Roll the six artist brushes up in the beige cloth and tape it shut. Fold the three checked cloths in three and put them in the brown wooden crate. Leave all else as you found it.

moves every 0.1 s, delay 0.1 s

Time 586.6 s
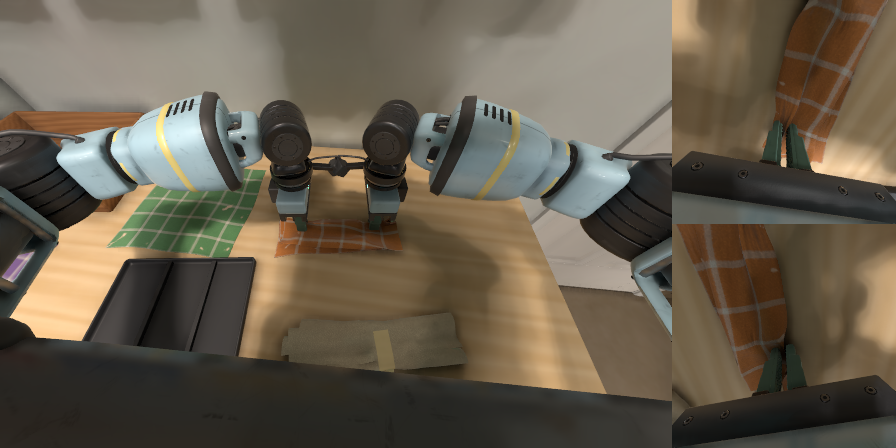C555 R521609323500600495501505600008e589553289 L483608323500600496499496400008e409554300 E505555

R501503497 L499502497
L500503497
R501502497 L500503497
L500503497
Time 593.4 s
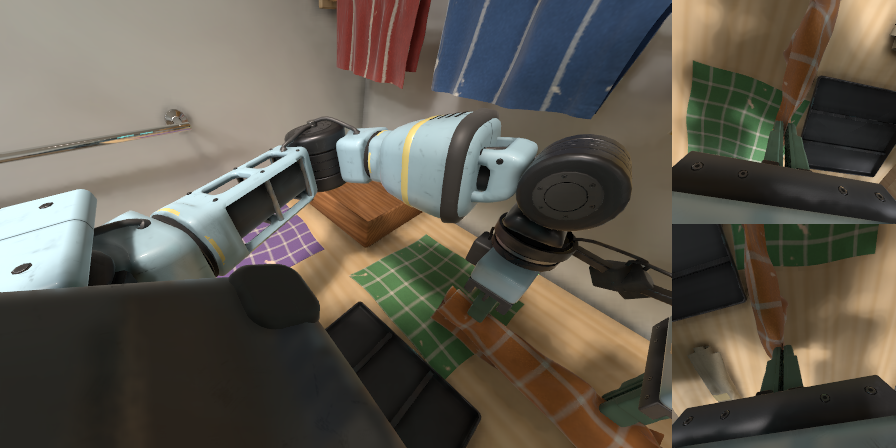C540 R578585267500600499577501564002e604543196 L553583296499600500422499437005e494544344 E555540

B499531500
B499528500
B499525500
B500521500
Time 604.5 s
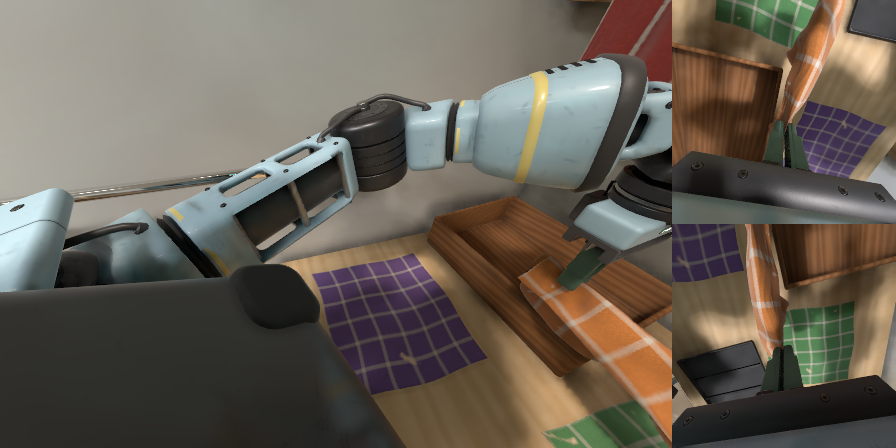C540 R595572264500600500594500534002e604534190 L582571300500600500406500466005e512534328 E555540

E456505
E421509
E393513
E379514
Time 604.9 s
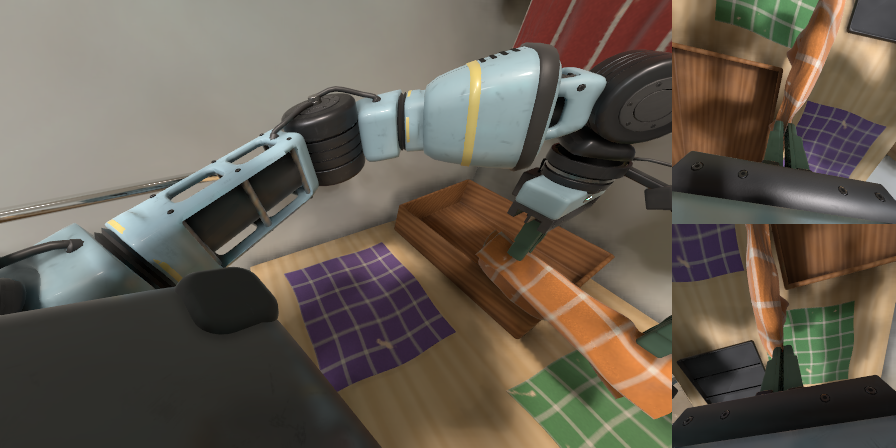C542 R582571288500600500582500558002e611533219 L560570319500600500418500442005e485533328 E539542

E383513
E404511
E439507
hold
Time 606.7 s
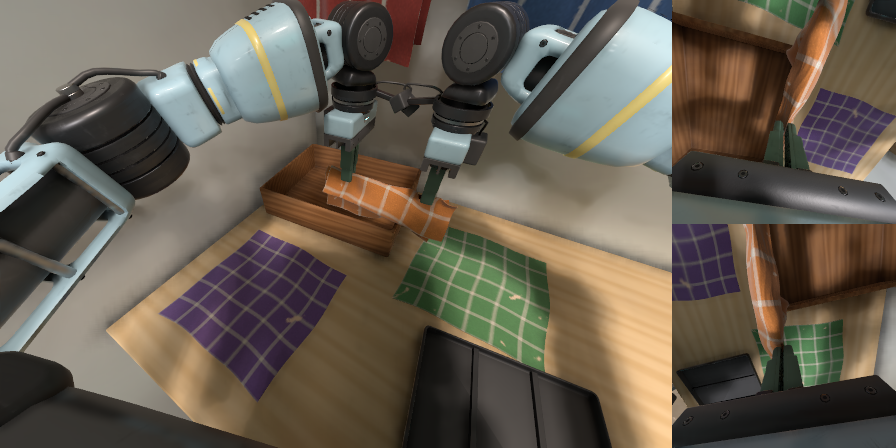C545 R540568333497600501544501590002e591531278 L506567350496600498456497410005e445531310 E512545

R487500514 L487500514500500502500
R486500513501500502500 L486500514500500502500
R486500514 L485500514500500502500
R486500514501500502500 L486500513500500502500
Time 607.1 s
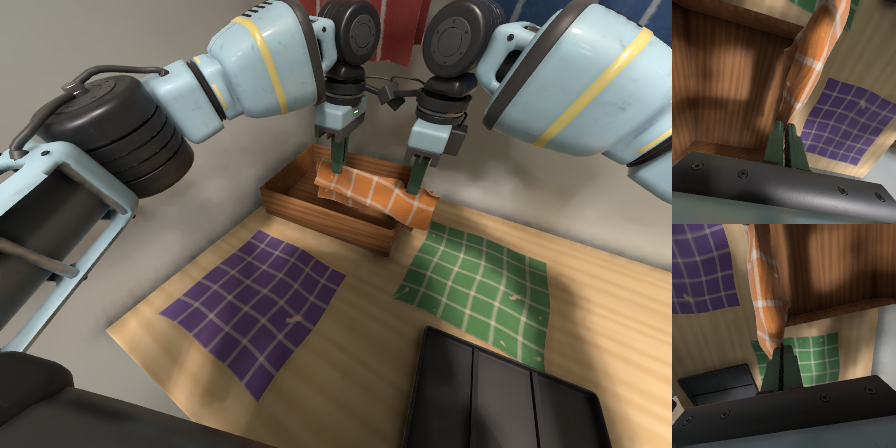C545 R535568339495600501544501590002e583531280 L501567356494600498456495410005e446531309 E512545

R485500513 L486500514500500502500
R486500513501500501500 L486500514500500502500
R486500513501500501500 L486501513500500502500
R486502512501499502500 L486503511500500502500
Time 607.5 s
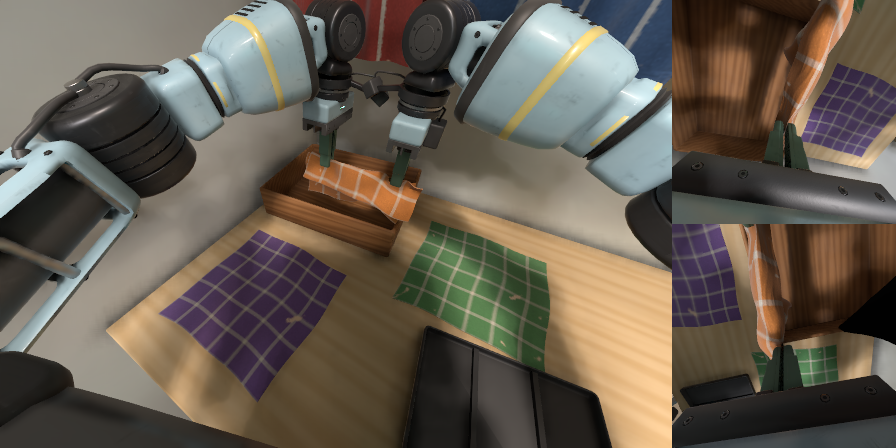C545 R529568345493600502545501590002e574531282 L495567362491600498456494410005e447530309 E512545

R486504510 L486505510500500502500
R486506509500500502500 L486506509
R486506508 L486505508500500502500
R486505508501500502500 L485505508
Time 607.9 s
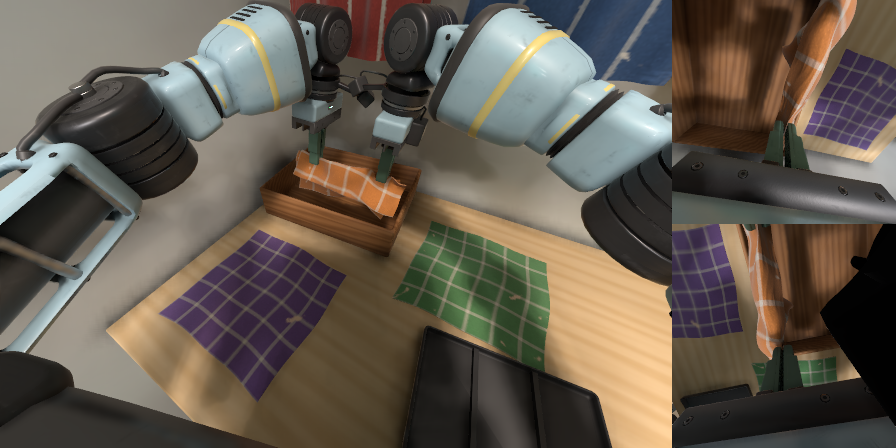C545 R522570349490599502544502590002e566532284 L489569366489599497456493410005e446531309 E512545

R487506508 L487506508500500502500
R492511505e493501500 L491511505499500502500
R497516501e501505501 L496517501498500501500e500505501
R499517500500500501500 L499519500498500501500
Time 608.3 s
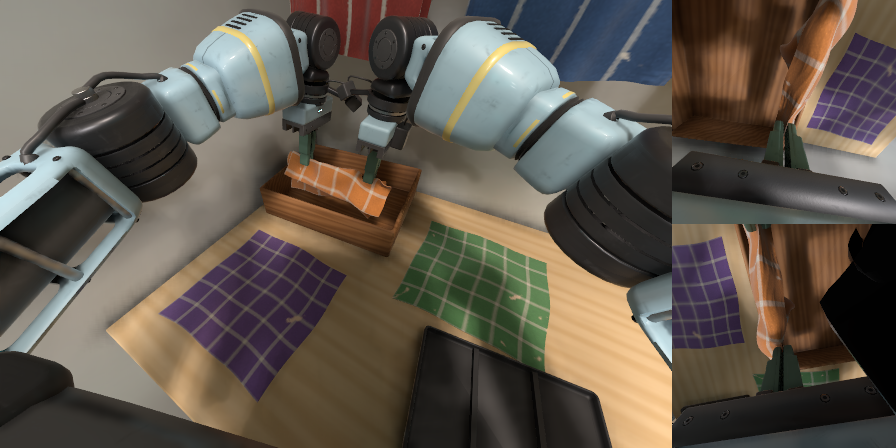C545 R518574352489599504544502590002e562533284 L484573368486599496456490411005e446533310 E512545

R499518500 L499518500498500501500
R499518500 L499519500498500501500
R499519500499500500500 L498518500498500501500
R500517501 L500517501
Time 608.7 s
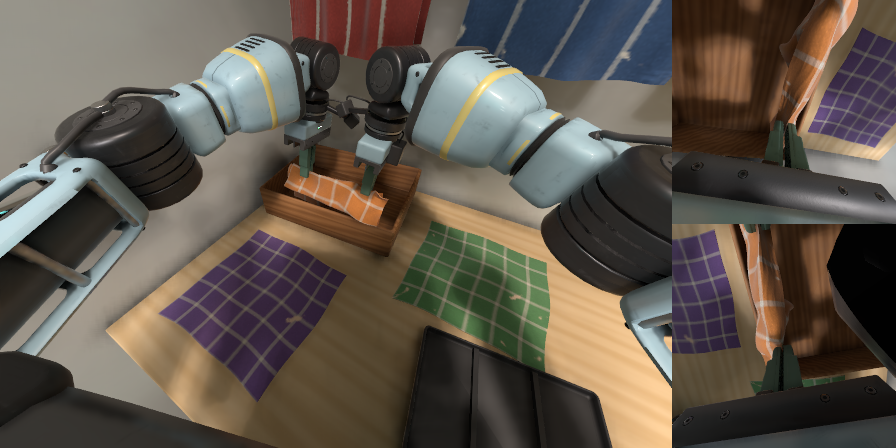C545 R517582352488599503544502590002e563538285 L484581369485599493456487411005e447537310 E512545

R501516502 L501516502
R502515503 L502516503
R502515503 L501514503
R501509502 L501509502
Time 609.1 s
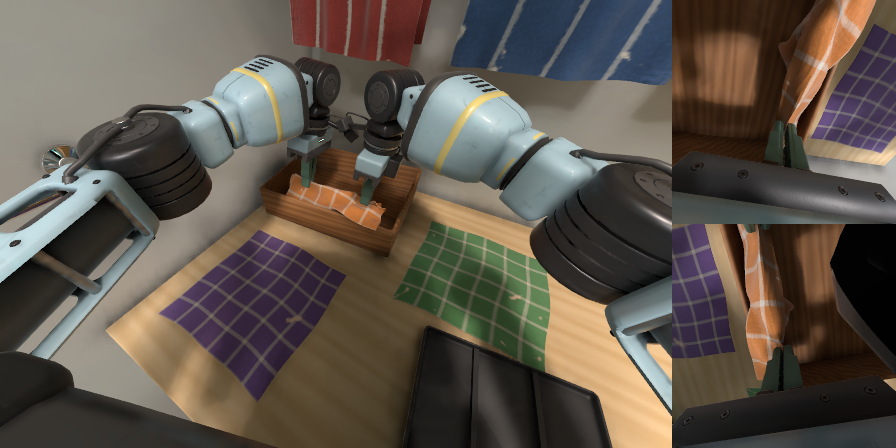C545 R518589352488599502544503590002e563542285 L484588369485599492456486411005e449540310 E512545

hold
hold
hold
hold
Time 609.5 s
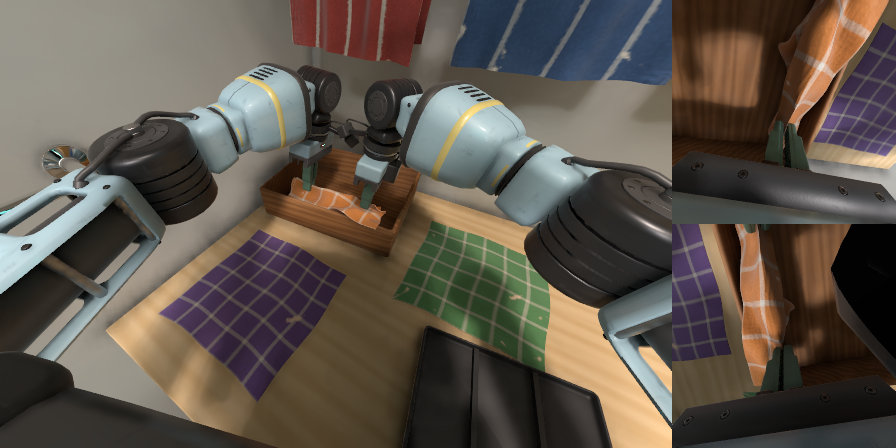C545 R518590353488599502544503590002e562542285 L484589370485599493456486411005e450541310 E512545

hold
hold
hold
hold
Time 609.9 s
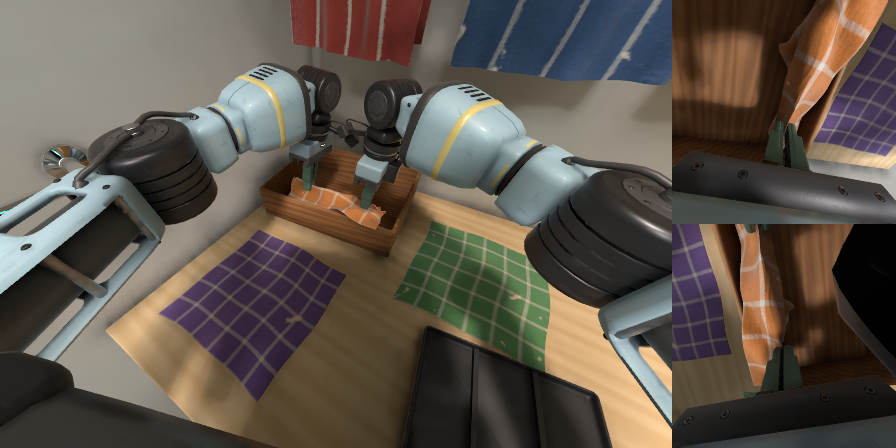C545 R518590353488599502544503590002e562542285 L484589370485599492456486411005e450541310 E512545

R502501503502500499500 L501500502501500500500
R503501506503500499500 L502501505502500499500
R504501507503500499500 L502501506503500498500
R504501507503500499500 L502501506503500498500
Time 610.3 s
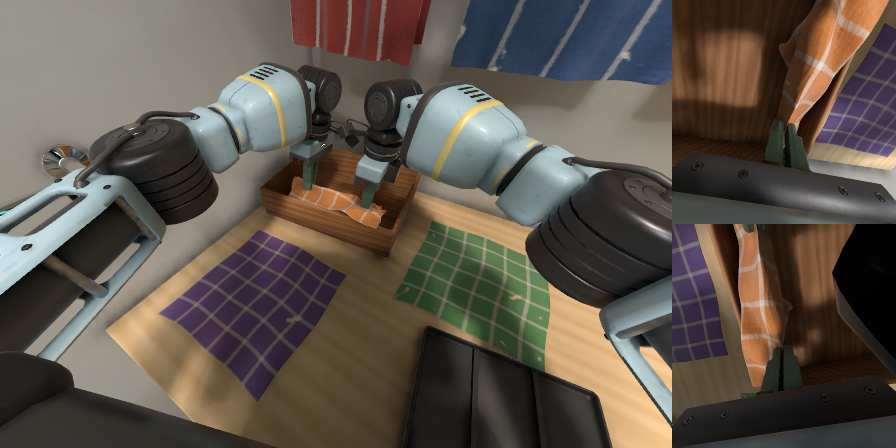C545 R519591354489599505544500590002e563542285 L485589371486599494456489411005e450541310 E512545

R503501507503500498500 L502501506503500499500
R504501508503500498500 L503501506503500499500
R504501508503500499500 L503501506504500499500
R503501507503500499500 L502501506503500499500
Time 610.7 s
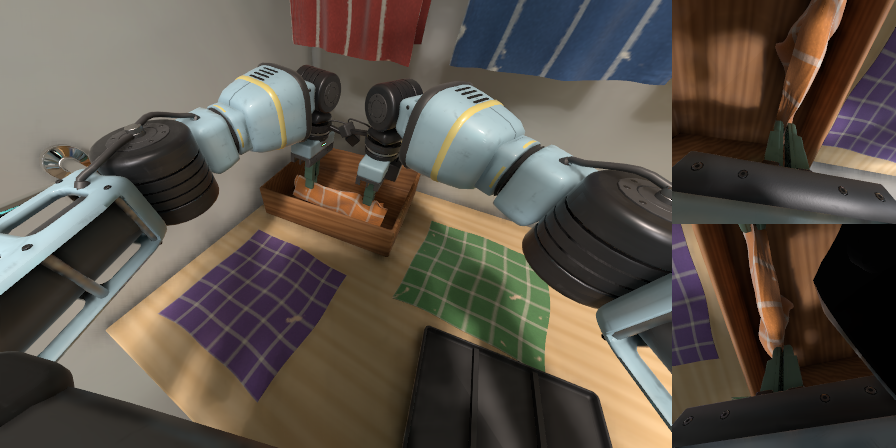C545 R520591358491599510544495590002e562542285 L486590374488599499456494411005e450541310 E512545

R502501504 L501501504502500499500
hold
hold
hold
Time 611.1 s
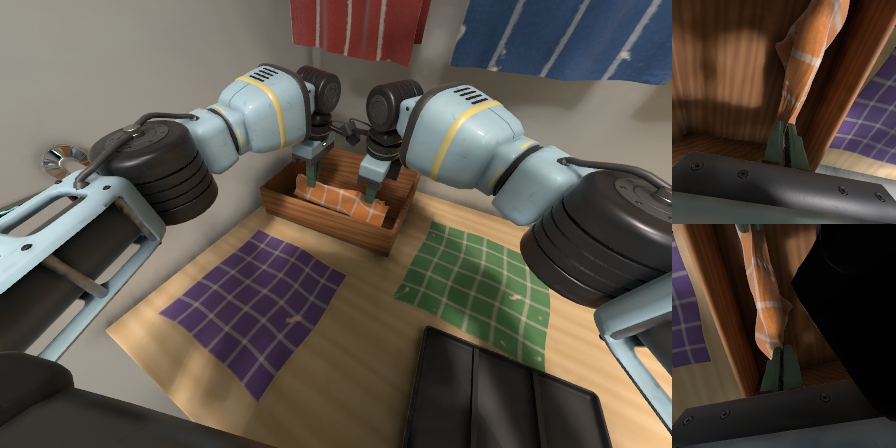C545 R521592359492599512544493589002e561542285 L487590375489599502455497411005e450541310 E512545

hold
R501505501 L501505502501499500500
R501510503 L502510505
R501513504499500500500 L503513507502500499500
R502512504 L503512507503500499500
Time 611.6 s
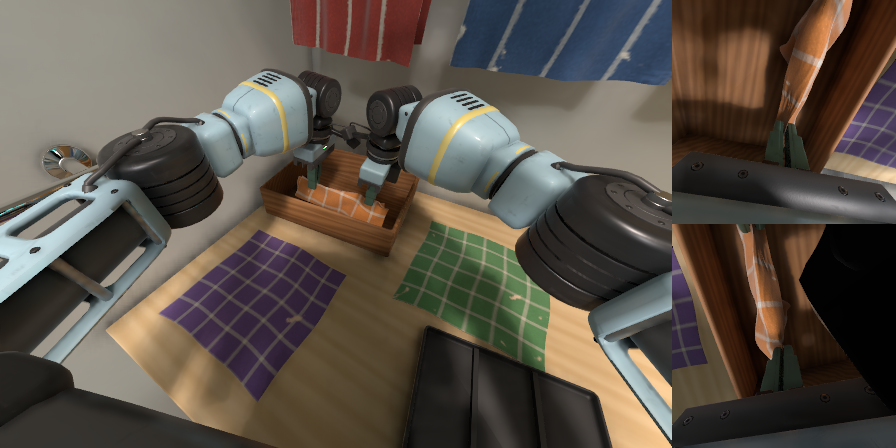C545 R521595360492599511544494589002e559544285 L487593377490599503456498410005e452543310 E512545

R502511504 L503511506503500499500
R502509504501500500500 L503509506503500499500
R503508505 L503508506503500498500
R503508505502500499500 L503509506503500498500
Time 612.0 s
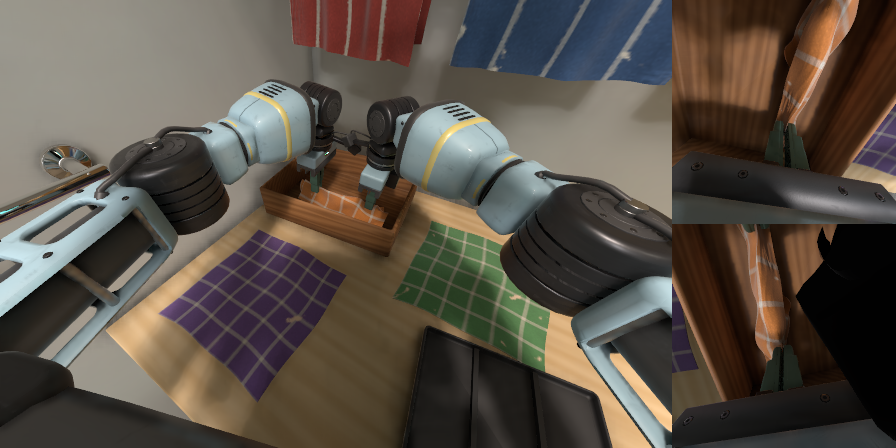C545 R522599362492599511544493589002e557546285 L489598379492599507456503410005e453545310 E512545

R502508505 L503509507504500498500
R502508505502500499500 L503508506504500499500
R502507505 L502507506503500499500
R502507504501500499500 L502507505502500499500
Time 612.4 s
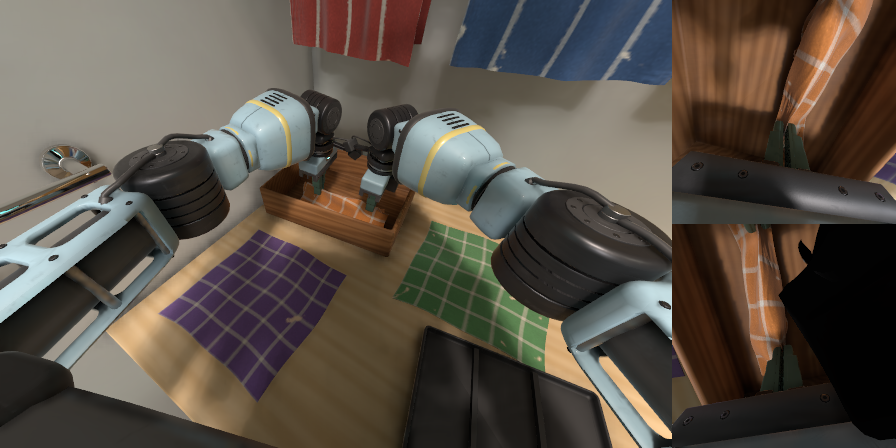C545 R523603364493599514544491589002e555548285 L490601382494599512456508411005e453547310 E512545

R502507504502500499500 L503507505503500499500
R502506505 L503507505503500499500
R503506505 L502507505503500499500
R502506504501500499500 L502506505502500499500
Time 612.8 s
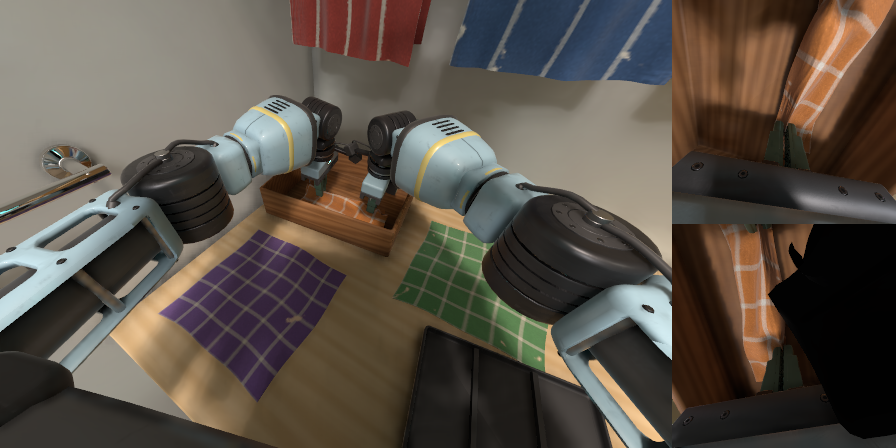C545 R524605366494599515544489589002e552549285 L491604384496599516456512411005e453549309 E512545

R502505504502500499500 L501506504502500499500
R502504503 L502505503502499499500
R501505502501500500500 L501504503502499499500
R500505502501500499500 L501504503502500499500
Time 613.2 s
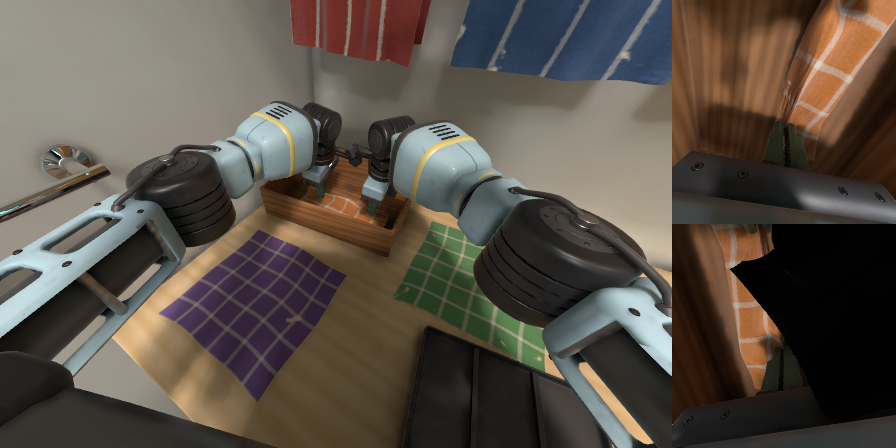C545 R525608367495598517544487589002e551550284 L492606385497598518457515411005e454550309 E512545

hold
hold
hold
hold
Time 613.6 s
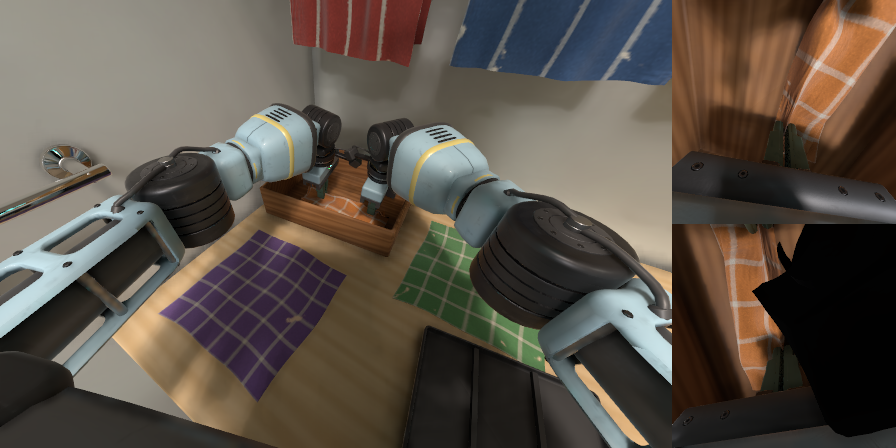C545 R525608368495598518544486589002e551550284 L492607386498598519457516411005e453551309 E512545

R501501501501499500510 L500501500500500500510
R501500502501499500506 L501501502501500499504
R502500503501500499503 L502500503501500499505
R501499503502500499500 L502499503502500499500
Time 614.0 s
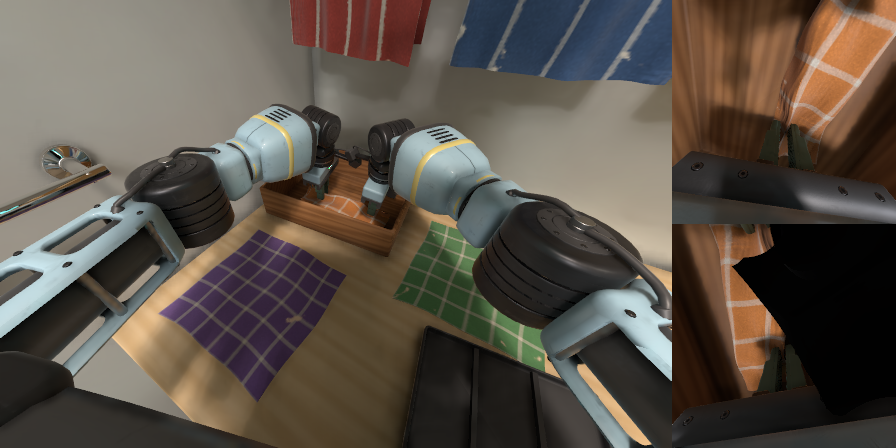C545 R526608368496598519544485589009e551550284 L492607386498598520457517411010e453551309 E512545

R501500504503500499513 L502499503502500499512
R503500504 L501500504502500500500
R502500504502500499507 L502500504502500500507
R502499504502500499500 L502500503502500499500
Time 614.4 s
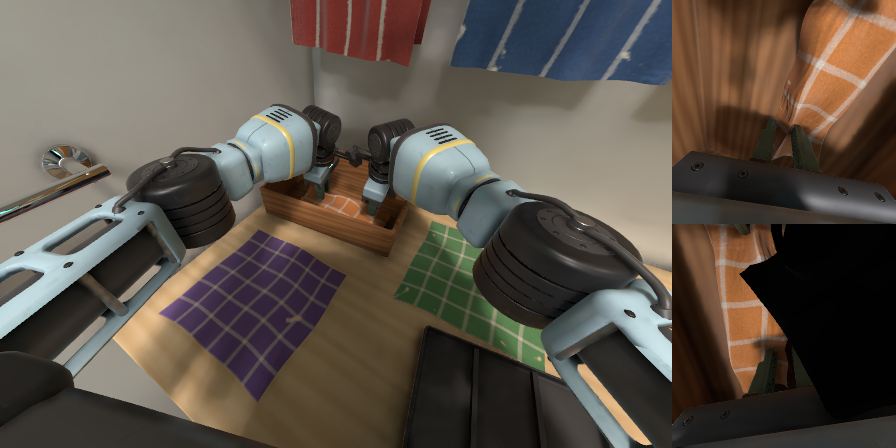C545 R526608370497597522543481588029e552551284 L493607388499597523457520412029e454551309 E512545

R502500504502500499508 L502500503501500499508
R502499504502500499500 L502500504501500499500
R502500503502499499500 L503500503502501499500
L501500502
